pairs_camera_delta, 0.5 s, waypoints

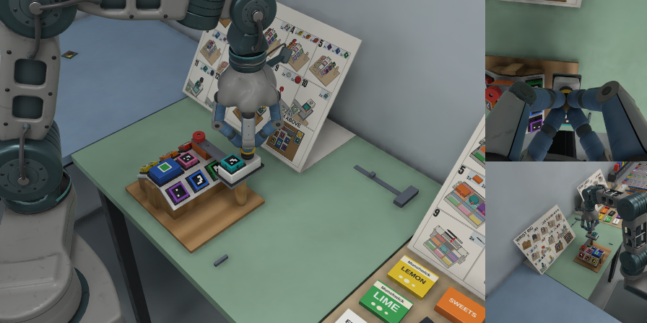R 9 -40 909, 0 74 67, 3 67 -74, 10, tips 0 -15 155, 15 0 155, 0 15 155, -14 0 155. Base. Camera 747, -1 -74 -67

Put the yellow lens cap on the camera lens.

position x=+0 y=+9 z=+9 rotation rx=+0.0 ry=+0.0 rz=-0.1 grip=-10 thumb thumb_x=+0 thumb_y=+1 thumb_z=-1 index index_x=-4 index_y=+0 index_z=-2 middle middle_x=+0 middle_y=-4 middle_z=-2 ring ring_x=+4 ring_y=+0 ring_z=-2 | base forward=+0 left=+0 turn_left=+0.0
